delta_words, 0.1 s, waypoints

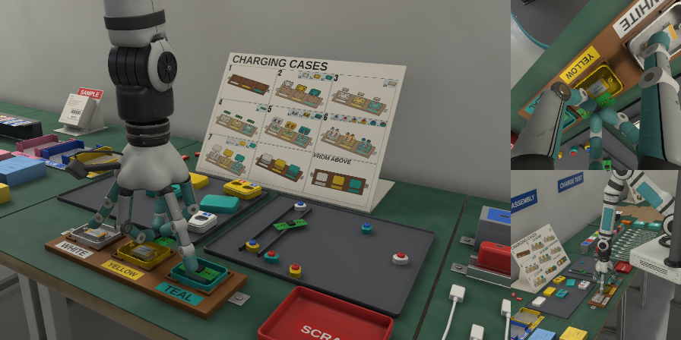R -144 326 588, 1 100 0, 58 0 82, 11, tips 0 -13 133, 102 -33 138, 8 11 133, -8 11 133, -102 -33 138. Base. Camera 370, 1 35 94, 100 -2 0

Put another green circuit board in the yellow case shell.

R left 13 down 3 near 2 ccw 3 tipleft 1 close 4t500502499i504499496m499499499r502498498l500500499 B500500500
